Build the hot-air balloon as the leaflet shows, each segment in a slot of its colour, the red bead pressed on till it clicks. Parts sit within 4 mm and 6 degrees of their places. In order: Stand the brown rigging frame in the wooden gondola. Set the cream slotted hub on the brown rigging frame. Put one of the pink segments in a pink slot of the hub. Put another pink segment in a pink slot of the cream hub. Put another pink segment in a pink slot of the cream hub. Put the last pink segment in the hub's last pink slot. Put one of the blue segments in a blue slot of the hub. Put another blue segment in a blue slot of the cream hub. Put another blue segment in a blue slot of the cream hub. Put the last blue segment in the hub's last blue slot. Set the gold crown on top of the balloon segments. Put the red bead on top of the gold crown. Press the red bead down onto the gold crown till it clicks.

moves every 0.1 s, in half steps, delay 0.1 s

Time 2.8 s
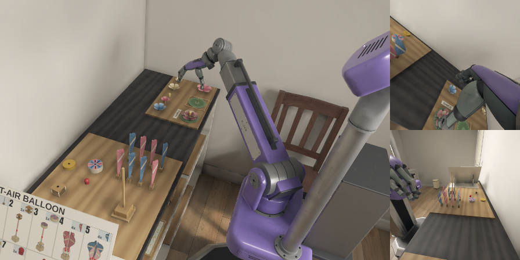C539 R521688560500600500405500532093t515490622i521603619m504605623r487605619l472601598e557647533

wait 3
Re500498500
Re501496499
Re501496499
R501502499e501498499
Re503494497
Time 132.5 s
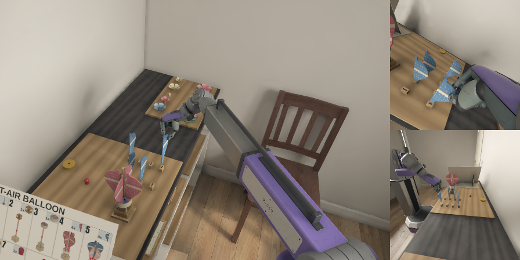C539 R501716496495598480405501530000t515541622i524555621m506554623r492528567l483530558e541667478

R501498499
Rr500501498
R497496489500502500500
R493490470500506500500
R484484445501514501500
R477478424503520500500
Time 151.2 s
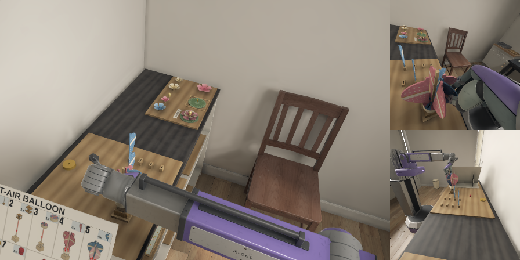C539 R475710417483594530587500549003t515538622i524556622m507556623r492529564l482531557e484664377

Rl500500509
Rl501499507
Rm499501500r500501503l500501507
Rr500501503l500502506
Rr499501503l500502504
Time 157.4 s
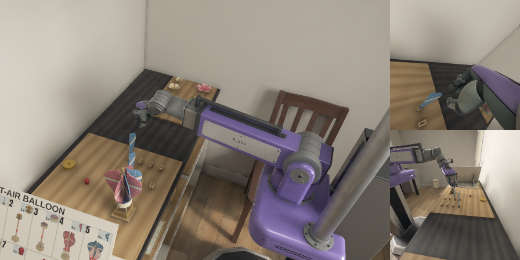C539 R471707502488599505452490587018t515531622i524564623m506564623r491531578l481532571e517661467

R482520504508450486500
R483520503506452486500
R483518503506450486500
R486516503507450487500
R487514504507452487500
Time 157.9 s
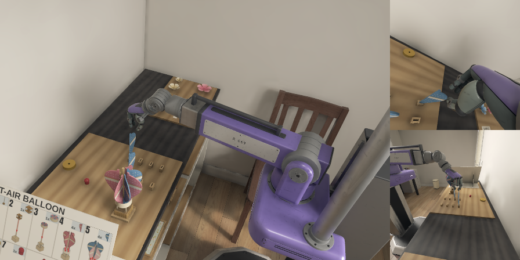C539 R467713503499600509418494557018t515531622i524564623m506564623r491531578l481532571e515664475

R490510501506462489500
R496506501503472491500
R500502500501484496500
hold
hold
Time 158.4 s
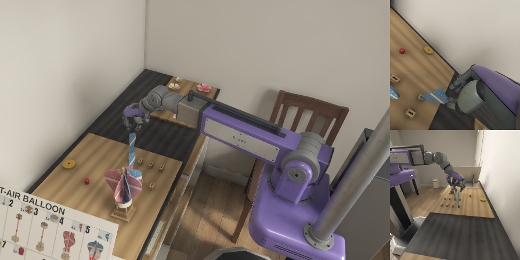C539 R464716504504599514404500529018t515531622i524564623m506564623r491531578l481532571e512665480

R503514503t500503500i500498500m500499500
R504532504t500503499
R503542506500502500500t500508498i499496499m500497499r500499498l501500498
R503542506t500501500i500498500m500498500r500500499l501500500
R503538506t500502500i500498500m500499500
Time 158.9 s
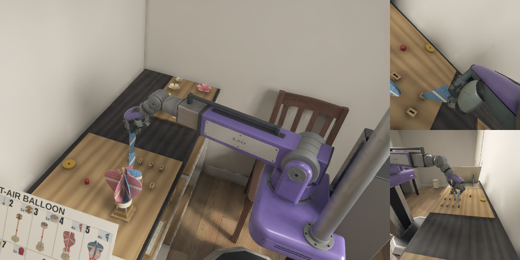C539 R465721505504599513405500530013t515534621i524562623m506562622r491531578l481532570e512670481

R504530504t501505498i500497499m500498499r500500497l501500498
R503518503t500499500i500501500m500500501r500500501l500500501
Rt500497501i500501500m500500501r500500501
hold
Rt500499501i500502501m500499500
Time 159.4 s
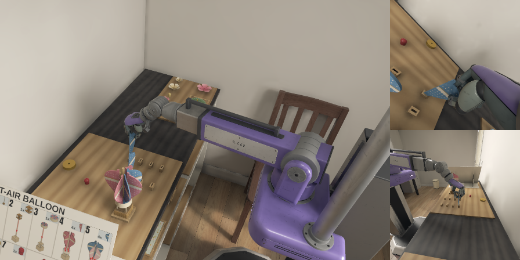C539 R465728506504599514405500530009t515536621i524560622m506561623r491531578l481532570e512675482

Rt500504501i500499500m500495500
Rt500505500i500498500m500495500
Rt500505500i500497499m500495500
Rt500505500i500497500m500494500
Rt500504500
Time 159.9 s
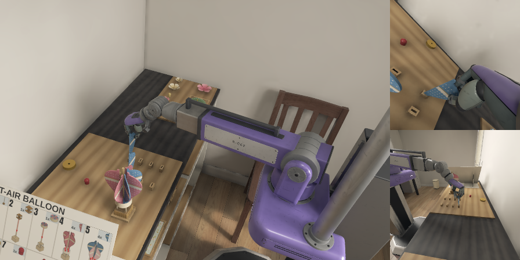C539 R465728506504599514405500530003t515539622i524559622m506556623r491531578l481532571e512675481

Rt500499499i500501500m500500499
Rt500499499i500499500m500500499
Ri500496499
hold
Ri500496499
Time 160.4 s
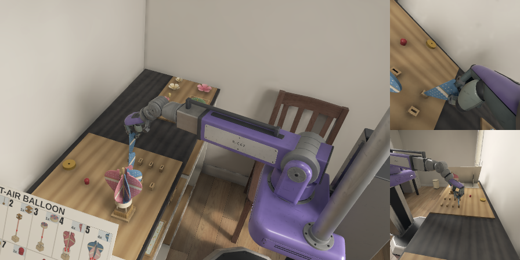C539 R465728506504599514405500530002t515538622i524556621m506555623r491531578l481532571e512675481

Rt500502499i500499500m500498499
Rt500507497i499498499m500496498r500500498l501500499
Rt501512496i499497499m500494497r500499496l502499496
Rt501512496i499495499
Rr500499496l502500496
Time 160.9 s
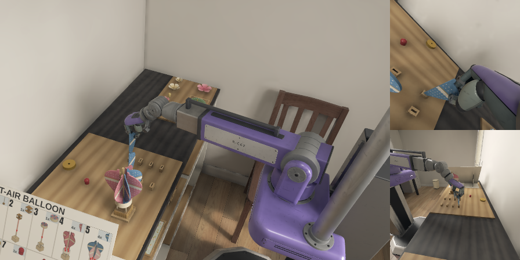C539 R465728506504599514405500530000t515540621i523555621m507554623r492531576l482531568e512675481

Rt501510496m499494497r500499496l502500496
Rr500499496l502500496
Rr500499496l501499496
R501496499r500499496l501499496
R503484500
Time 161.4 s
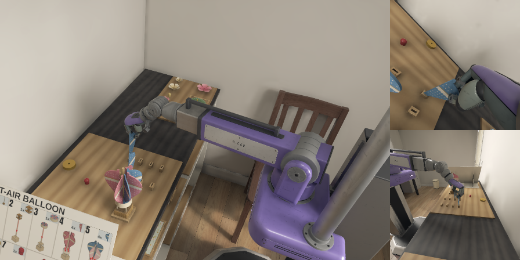C539 R465728506504599514405500530000t515540621i524554621m506554622r492529571l484530562e512675481

R501472501r500499496l500500497
R501462501
R501456501r500500496
R503456503
R503464503m499495498r500500497l500501499
